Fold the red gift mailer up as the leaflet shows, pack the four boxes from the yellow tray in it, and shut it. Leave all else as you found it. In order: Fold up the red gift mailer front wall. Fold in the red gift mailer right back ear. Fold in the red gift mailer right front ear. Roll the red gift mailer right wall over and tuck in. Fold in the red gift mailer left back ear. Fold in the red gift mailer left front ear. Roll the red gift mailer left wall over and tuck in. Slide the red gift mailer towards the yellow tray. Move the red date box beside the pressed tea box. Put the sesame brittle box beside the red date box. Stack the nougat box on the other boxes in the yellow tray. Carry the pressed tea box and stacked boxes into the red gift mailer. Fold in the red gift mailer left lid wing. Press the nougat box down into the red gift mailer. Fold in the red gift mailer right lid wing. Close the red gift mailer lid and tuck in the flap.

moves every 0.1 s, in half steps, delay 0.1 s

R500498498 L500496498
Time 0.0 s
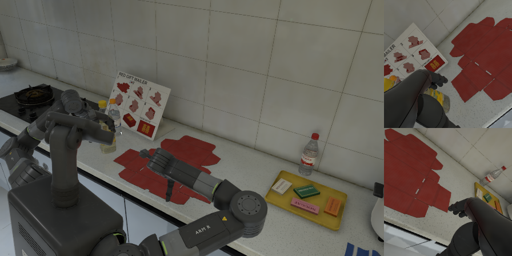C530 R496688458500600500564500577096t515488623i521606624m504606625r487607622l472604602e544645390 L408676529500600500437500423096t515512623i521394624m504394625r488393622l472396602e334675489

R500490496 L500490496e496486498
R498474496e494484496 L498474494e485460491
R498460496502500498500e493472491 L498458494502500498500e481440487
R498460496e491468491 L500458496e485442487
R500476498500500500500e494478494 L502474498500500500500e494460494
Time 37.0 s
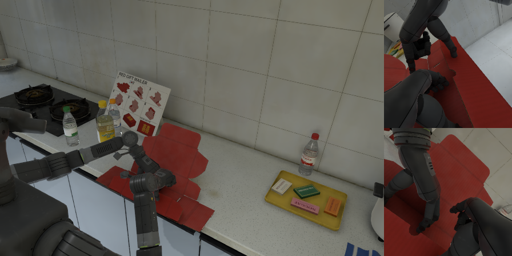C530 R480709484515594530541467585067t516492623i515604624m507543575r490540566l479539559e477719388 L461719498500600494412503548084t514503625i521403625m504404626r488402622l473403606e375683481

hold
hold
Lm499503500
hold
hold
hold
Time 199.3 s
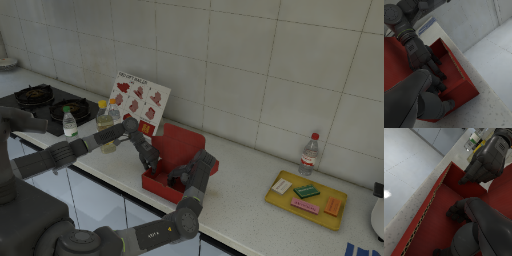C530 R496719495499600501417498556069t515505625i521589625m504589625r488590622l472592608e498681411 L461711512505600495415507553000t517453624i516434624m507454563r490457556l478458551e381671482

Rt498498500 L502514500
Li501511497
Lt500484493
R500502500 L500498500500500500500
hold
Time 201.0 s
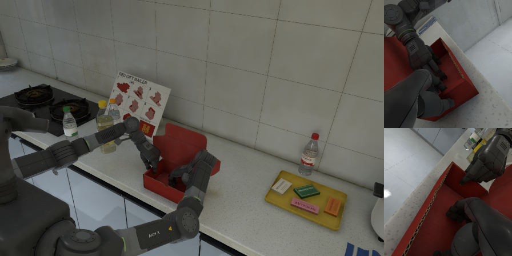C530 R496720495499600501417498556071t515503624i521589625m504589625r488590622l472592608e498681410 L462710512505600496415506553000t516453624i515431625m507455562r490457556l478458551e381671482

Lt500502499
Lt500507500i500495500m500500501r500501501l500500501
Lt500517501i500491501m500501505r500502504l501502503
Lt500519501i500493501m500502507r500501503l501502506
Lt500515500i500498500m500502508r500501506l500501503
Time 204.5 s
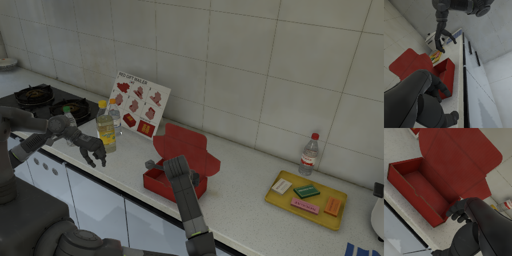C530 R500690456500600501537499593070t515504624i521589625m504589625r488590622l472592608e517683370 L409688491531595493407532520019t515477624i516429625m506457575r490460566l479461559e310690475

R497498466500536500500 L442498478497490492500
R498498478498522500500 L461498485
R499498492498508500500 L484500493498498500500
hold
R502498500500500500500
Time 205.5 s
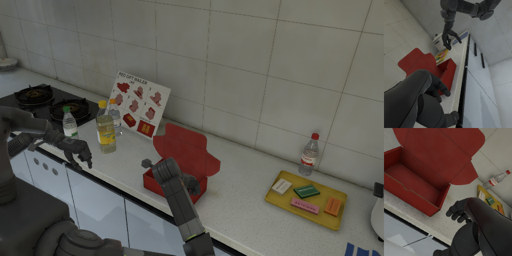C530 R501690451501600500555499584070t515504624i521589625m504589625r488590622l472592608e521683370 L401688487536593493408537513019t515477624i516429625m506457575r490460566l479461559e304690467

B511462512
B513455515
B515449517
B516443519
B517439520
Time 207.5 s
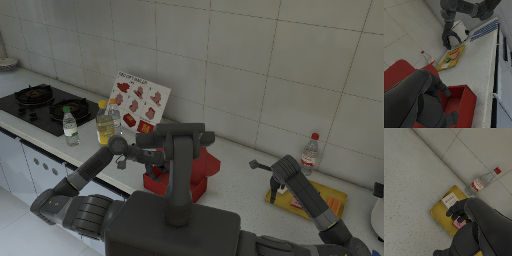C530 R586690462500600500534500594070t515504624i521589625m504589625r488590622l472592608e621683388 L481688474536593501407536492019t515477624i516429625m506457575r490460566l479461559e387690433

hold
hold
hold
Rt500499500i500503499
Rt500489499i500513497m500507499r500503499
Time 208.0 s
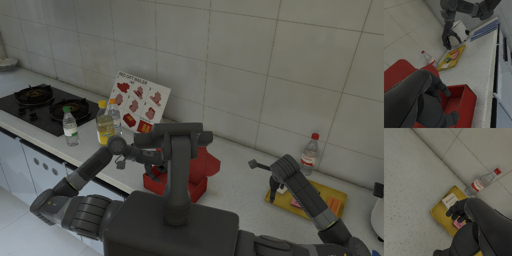C530 R585690462500600500534500594070t515504624i521589625m504589625r488590622l472592608e621683388 L480688474536593501407536492019t515477624i516429625m506457575r490460566l479461559e388690433

Rt497475495i500526491m500521495r500514497l499507497
Rt498467488i500534485m500532489r500525493l499517491
Rt501471483i500524487m500529487r500532486l498525484
Rt501483487i500515490l499522482
Rt501491491m500510493r500512493l498517484
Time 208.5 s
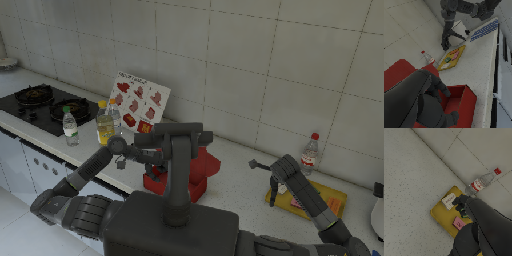C530 R585690462500600500534500594096t515472613i521625610m504623613r487620611l471613596e621683388 L480688474536593501407536492019t515477624i516429625m506457575r490460566l479461559e388690433

Rr500507495
hold
R509504517500504500500t500507507i500494505m500493506r500495505l502491509
R526516550500512500500t500512510i500488510m500488510r500489510l502489511
R538526577500518500500i500488510m500488510r500488510l502489510
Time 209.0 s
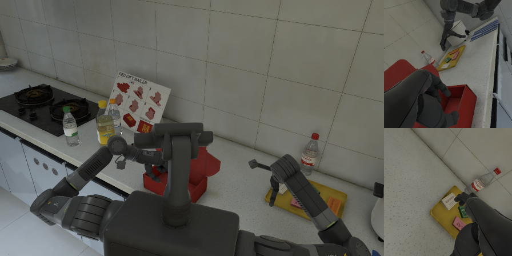C530 R587691465500600500536500593096t515467610i521626610m504626612r487627608l471618591e620683390 L480688474536593501407536492019t515477624i516429625m506457575r490460566l479461559e388690433

R542530585500522500500t500509506i500487509m500488509r500487508
R544530584502522500500i500493505m500494504r500493504l500496503
R544530582502520500500t500504502i500493504m500494503r500494503
R544528584502522498500t500503502m500496502r500497502
R542528583502522498500t500505503r500497502
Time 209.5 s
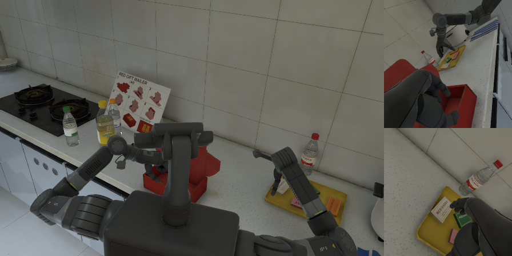C530 R597699485499600499551501586096t515479619i521612621m504613622r488613618l472607600e615685400 L480688475536593501407536492019t515477624i516429625m506457575r490460566l479461559e388690433

R544528585502522498500t500502501i500496502m500498501
R544530584502520498500t500514503i500490503m500494501
R533522565502516498500t500502501i500499500m500499500l500501499
R518510529i500503499m500501500
R506500506
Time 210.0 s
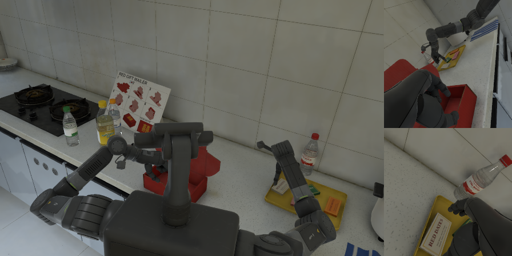C530 R607707506500600499565501576096t515490623i521603624m504606624r488610620l472607601e605682413 L480688475536593501407536492019t515477624i516429625m506457575r490460566l479461559e387690433

Rl499503498
hold
R500506500
R502520500500502500500
R502532500e500508494
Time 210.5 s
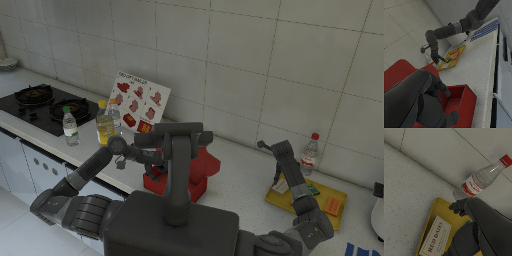C530 R608708507500600500566500575096t515485622i521609623m504609624r488610620l472607601e604683414 L480688474536593501407536492019t515477624i516429625m506457575r490460566l479461559e387690433

R502536500
R502532498
R500522498502500500500
R500514498
R500510498
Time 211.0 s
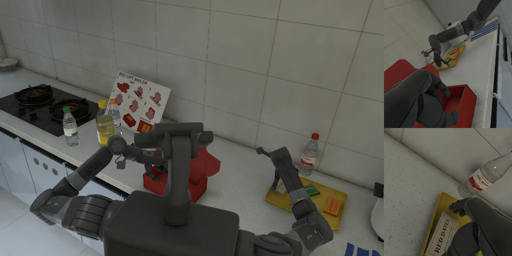C530 R608716508500600500567500574096t515485622i521609623m504609624r488610620l472607601e604685413 L480688474536593501407536492019t515477624i516429625m506457575r490460566l479461559e387690433

R500512498
R500512498
R500508498
R500502498
hold
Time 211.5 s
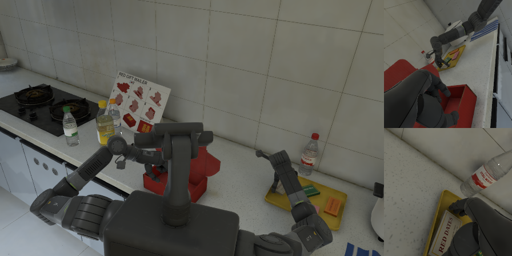C530 R608719508500600500567499574096t515485622i521609623m504609624r488610620l472607601e604687412 L480688474536593501407536492019t515477624i516429625m506457575r490460566l479461559e387690433

hold
Rt501504501i500496501m500497501r500497501l500496503
Rt500506502i500494502m500495501r500495501l500494504
Ri500496502m500495501r500495501l500495503
Rt500502501m500496500r500496501
Ri500496501m500495500r500494500l500496502
Rt500501500i500494500m500495500
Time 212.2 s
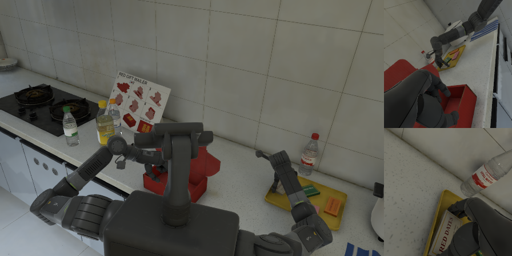C530 R608719508500600500567499574096t515490624i521604625m504603625r488604621l472601604e604687412 L480688474536593501407536492019t515477624i516429625m506457575r490460566l479461559e387690433

Rt500503500i500494500m500494500r500495500l500496502
Rt500502500i500499500m500494500r500494500l500496502
Rt500504501i500498500m500499500r500493500
Rt500514503i500494501m500498500r500499500
Rt500524504i500489502m500497501r500498501
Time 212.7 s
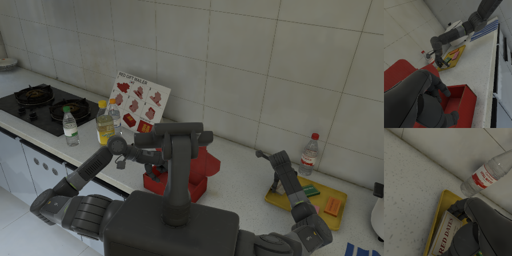C530 R608719508500600500567499574093t515489623i521598625m504598625r488596621l472595607e604687412 L480688474536593501407536492019t515477624i516429625m506457575r490460566l479461559e387690433

Rt500530504i500487502m500494501r500496501
Rt499527503i500486502m500492501r500496501
Ri500485501m500492500
hold
hold
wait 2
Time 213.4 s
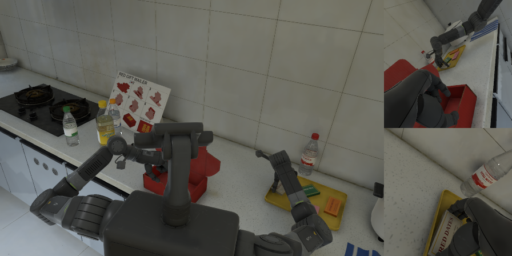C530 R608719508500600500567500574090t516493624i521598625m504598625r487598622l472594607e604687412 L480688474536593501407536492019t515477624i516429625m506457575r490460566l479461559e387690433

hold
R500488498
R502474498500502500500t498525502
R512460497500506500500
R525456492500514500500
R547466487500524500500
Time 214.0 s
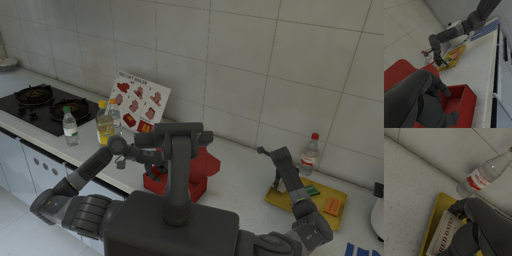C530 R610714507500600500569500572090t515493624i521598625m504598625r487598622l472594607e604685413 L480688474536593501407536492019t515477624i516429625m506457575r490460566l479461559e387690433

R565482485500534502500
R573492483500538502500
R575494484500538500500
R573496483500538498500
R567496485500536498500
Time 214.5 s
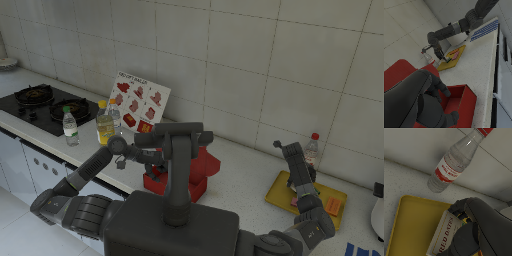C530 R629710503499600500590501544090t514493624i521598625m504598625r487598622l472594607e605680415 L480688474536593501407536492019t515477624i516429625m506457575r490460566l479461559e387690433

R543496489500522500500
R515498493500508500500
hold
hold
R504510498500502498500
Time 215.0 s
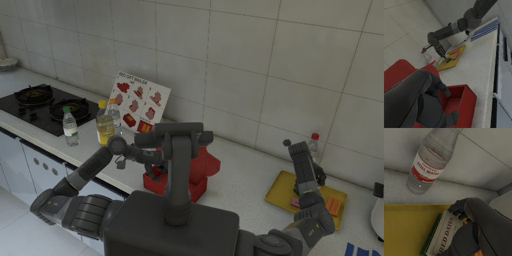C530 R635710502499600500594501535090t514493624i521598625m504598625r487598622l472594607e605678416 L480688474536593501407536492019t515477624i516429625m506457575r490460566l479461559e387690433

R508522499
R506522498500502498500
R502514498
R498510498
R498510498e502498498
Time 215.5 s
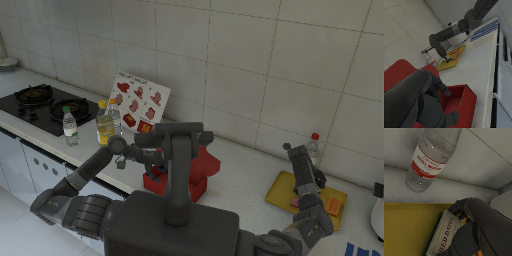C530 R636715502501600500594499533090t514493624i521598625m504598625r487598622l472594607e604680416 L480688474536593501407536492019t515477624i516429625m506457575r490460566l479461559e387690433

hold
hold
hold
Rt500519503i499489502m501494500r501497500
R500498498t500506501i500496501m500498500r500499500
Rt500499500i500501500m500501500r500501500
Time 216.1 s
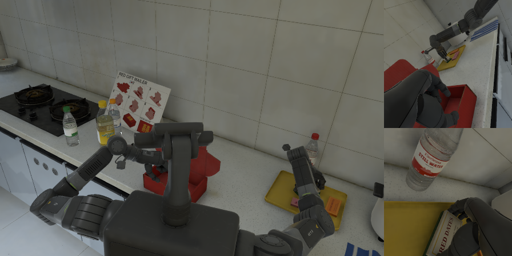C530 R636716502501600500594499533090t514492624i521598625m504598625r488598621l472594607e605679415 L480688474536593501407536492019t515477624i516429625m506457575r490460566l479461559e387690433

Rt500499500i500501500r500502500l500501499
Rt500499500i500502500m500502500r500502500l500502499
Rt500499500i500502500m500503500r500503500l500503499
Rt500496499i500506499m500506500r500506500l500507497
Rt500491495i500511496m500511497r500511497l499516491
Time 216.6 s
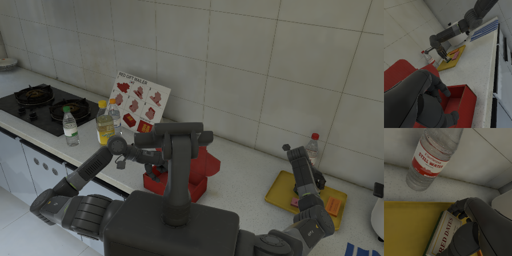C530 R636716502501600500594499533096t515489623i521602625m504603625r487603622l472597606e605680415 L480688474536593501407536492019t515477624i516429625m506457575r490460566l479461559e387690433

Rt500489494i500512494m500512495r500512495l500513492
Rt500494496i500508496
Rm500504498r500504498l500504497
hold
hold
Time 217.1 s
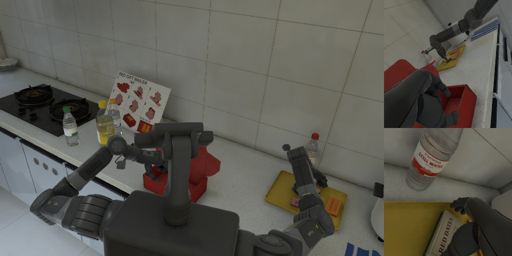C530 R636716502501600500594499533096t515480619i521614620m504614621r487615617l472611598e605680415 L480688474536593501407536492019t515477624i516429625m506457575r490460566l479461559e387690433

Rt500500499
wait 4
R500496498
R500488498
R500474498
R502458496500498500500
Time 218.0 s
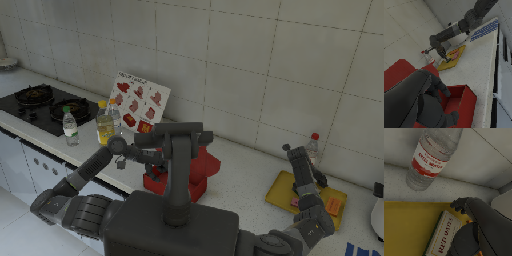C530 R636715502501600500594499533096t515480618i521614620m504614621r487615617l472611597e605679415 L480688474536593501407536492019t515477624i516429625m506457575r490460566l479461559e387690433

R505450492500496500500
R518462477500484502500
R531484462500472502500
R540496453500466500500
R537498455500464500500
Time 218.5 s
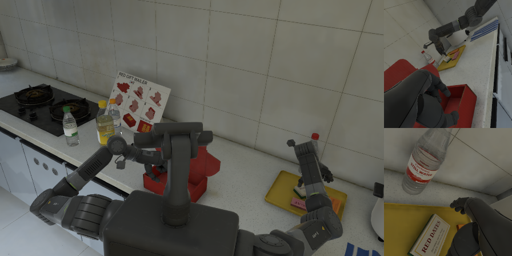C530 R641707497500600500589500546096t515480618i521614620m504614621r487615617l472611597e613678407 L480688474536593501407536492019t515477624i516429625m506457575r490460566l479461559e387690433

R537498455500462502500
R537496457500464502500
R537496455500466500500
R535498455500464500500
R537498455500464502500
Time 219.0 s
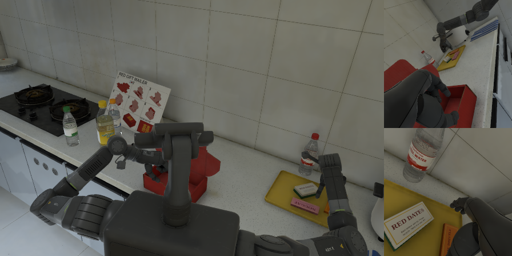C530 R651707485500600500569500573096t515480618i521614620m504614621r487615617l472611597e622679391 L480688474536593501407536492019t515477624i516429625m506457575r490460566l479461559e387690433

R535496459500468502500
R522498474500480500500
hold
R498498498
R498496498500500500500
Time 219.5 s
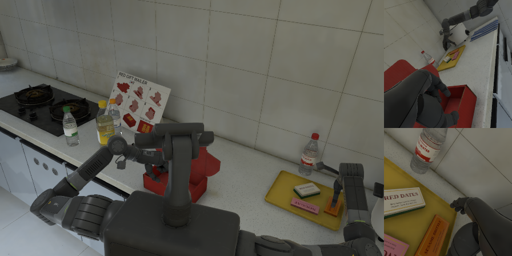C530 R657707479500600500554500584096t515480618i521614620m504614621r487615617l472611597e625678385 L480688474536593501407536492019t515477624i516429625m506457575r490460566l479461559e388690433

hold
hold
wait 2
R498498500
R496496500
hold
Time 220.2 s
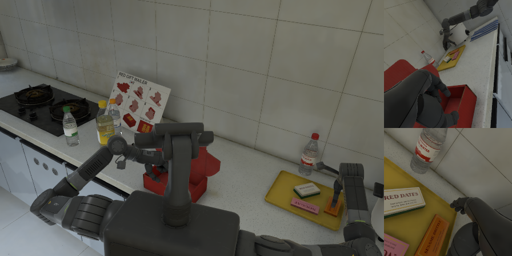C530 R656707479500600499553501585096t515480618i521614620m504614621r487615617l472611597e625678385 L480688474536593501407536492019t515477624i516429625m506457575r490460566l479461559e388690433

hold
hold
R496514500500502500500
R494528502502504500500
R494536504
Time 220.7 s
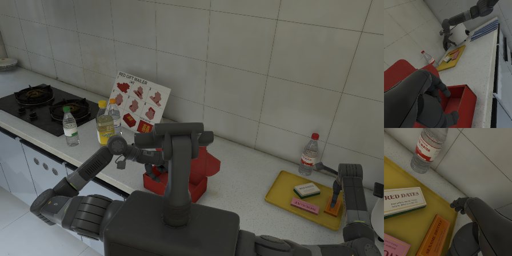C530 R656709479500600500554501584096t515480618i521614620m504614621r487615617l472611597e625678385 L480688474536593501407536492019t515477624i516429625m506457575r490460566l479461559e388690433

R496534502500502500500
R496528500
R498518498
R498512498
R498510500
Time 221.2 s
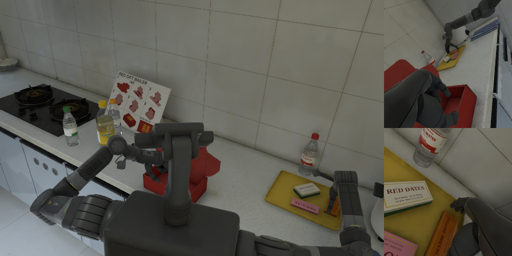C530 R655717479500600500555500583096t515480618i521614620m504614621r487615617l472611597e623682384 L480688474536593501407536492019t515477624i516429625m506457575r490460566l479461559e388690433

R498510500
R498510500
R500506498
Re502496496
hold
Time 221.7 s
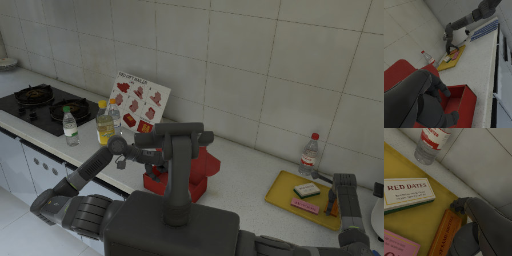C530 R655720479500600500555501583096t515480618i521614620m504614621r487615617l472611597e623682384 L480688474536593501407536492019t515477624i516429625m506457575r490460566l479461559e388690433

hold
Rt500502501i500496502m500497501r500497502l500498502
Rt500504503i500493504m500495503r500495503l500496503
Rr500495503
Rt501504503i500493503m500496503r500495503l500494504
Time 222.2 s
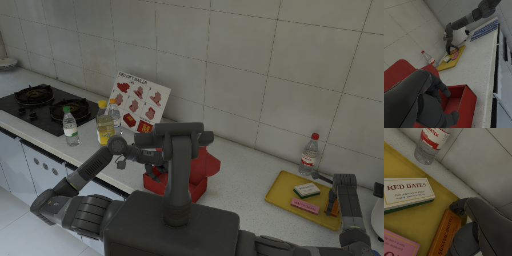C530 R655719479500600500555500583096t515483620i521609623m504610623r487611620l472607600e623682384 L480688474536593501407536492019t515477624i516429625m506457575r490460566l479461559e388690433

Rt501505502i500493502m500495502r500495502l500494504
Rt500507503m500495502r500495501
Rt500502501i500503499m500495501r500495500l500497502
Rt500501500m500495500r500495500l500497502
Ri500503499m500495500r500499500l500497502
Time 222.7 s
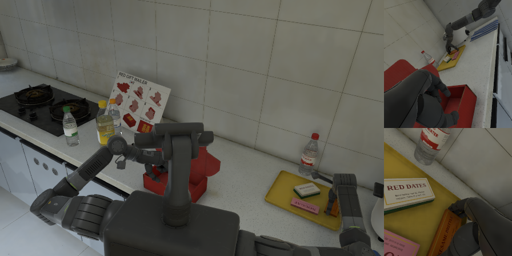C530 R655719480500600500555500583096t515486622i521606624m504605625r487604621l472601604e623682384 L480688474536593501407536492019t515477624i516429625m506457575r490460566l479461559e388690433

Rm500495500l501496502
Rt500510503i500497501m500499500r500498501l501500500
Rt500519506i500492503m500496501l500502499
Rt500527506i500488503m500493501r500497501
Rt500527506i500489503m500491501r500496501
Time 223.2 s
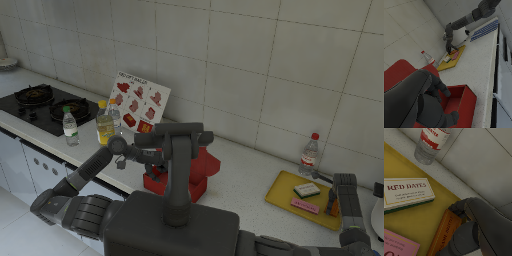C530 R655719479499600500555501583096t516488623i521604625m504604625r487604622l472599605e623682384 L480688474536593501407536492019t515477624i516429625m506457575r490460566l479461559e388690433

Rt499527505i499488503m500489501l500499500
hold
hold
Ri500489503r501496501
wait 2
R498498500
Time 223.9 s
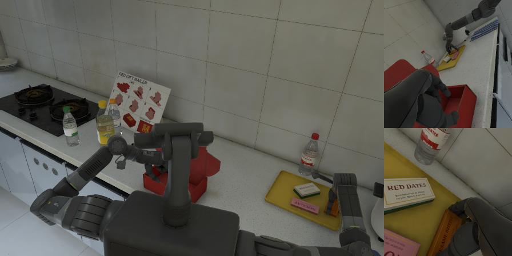C530 R655719479499600499555501583096t515488623i521604625m503603625r487603622l473595607e623682384 L480688474536593501407536492019t515477624i516429625m506457575r490460566l479461559e388690433

R498488500
R500476500
R500458498
R496450500502502498500
R485454513502512498500
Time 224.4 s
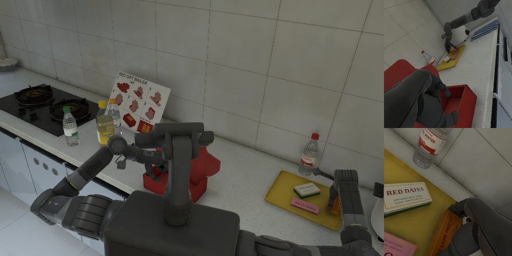C530 R655714480500600500555500583096t515489623i521604625m503603625r487604622l473595607e624681384 L480688474536593501407536492019t515477624i516429625m506457575r490460566l479461559e388690433

R476464526500524500500
R465478538500532500500
R461488541500536500500
R459492543500536500500
R461492543500536498500
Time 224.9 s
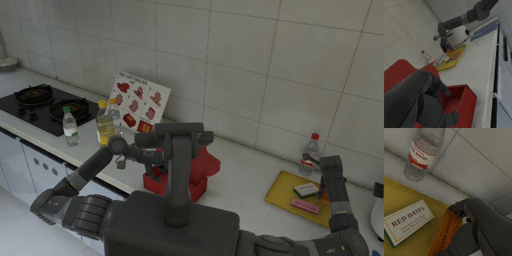C530 R648708488500600500574500567096t515489623i521604625m503603625r487604622l473595607e620680394 L480688475536593501407536492019t515477624i516429625m506457575r490460566l479461559e388690433

R461496541500536498500
R461496541500536500500
R461496543500538500500t499525504m501489500r500496501
R461496541500534498500
R474496524500520498500
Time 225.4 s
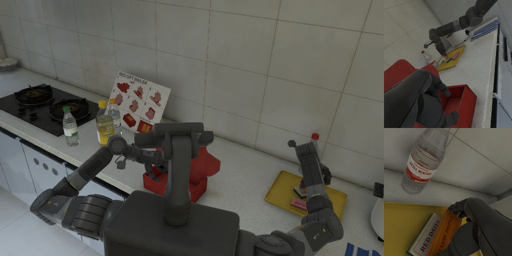C530 R637707501500600500593500536096t515488623i521604625m504603625r487604622l473595607e607677414 L480688474536593501407536492019t515477624i516429625m506457575r490460566l479461559e387690433

hold
R502498496500502500500
hold
hold
R500512500500498500500
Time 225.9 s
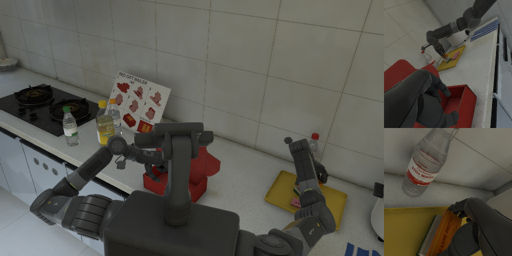C530 R636707502501600500595499532096t515488623i521604625m504603625r487603622l473595607e605677416 L480688474536593501407536492019t515477624i516429625m506457575r490460566l479461559e387689433

R500524500
R500524498
R500516498500500502500
R500510498
R500508498
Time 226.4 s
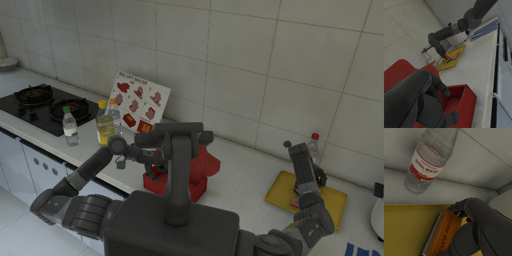C530 R636712502500600500594500533096t515488623i521604625m504603625r487603622l473596607e605679416 L480688474536593501407536492019t515477624i516429625m506457575r490460566l479461559e387690433

R500504498
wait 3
Rt499519504i500492502m501492501r500497501
Rt500506502i500497501m500497501r500499500l500501500
Rt500499500i500501500m500501500r500501500
Rt500499500i500501500m500501500r500502500
Rt500498499i500502499m500502500r500502500l500502499
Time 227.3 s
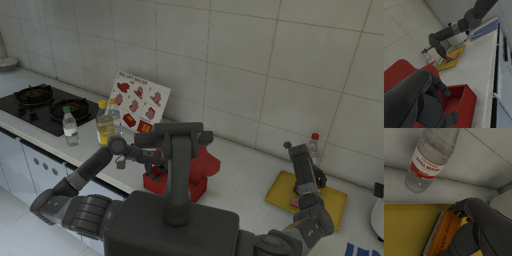C530 R636713502499600500594501533096t515486622i521605624m504604625r487604622l473596606e604679416 L480688474536593501407536492019t515477624i516429625m506457575r490460566l479461559e387690433

Ri500503499m500503500r500503499
Rt500495496i500506496m500507497r500506497l500506497
R500498498t500496497i500505497m500507496r500506497l500509495
Rt500498498i500504497m500505497r500505498l500508495
Rt502500500i500506497m500502499
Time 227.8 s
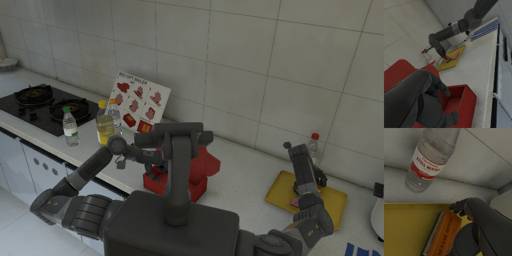C530 R636713502500600500594500533096t515481619i521608623m504612622r487611619l473605602e604679416 L480688474536593501407536492019t515477624i516429625m506457575r490460566l479461559e387690433

Rt500501501i500506497l499504497
Rl499505496
Rt501500500
Rt500500499
Rl499502498
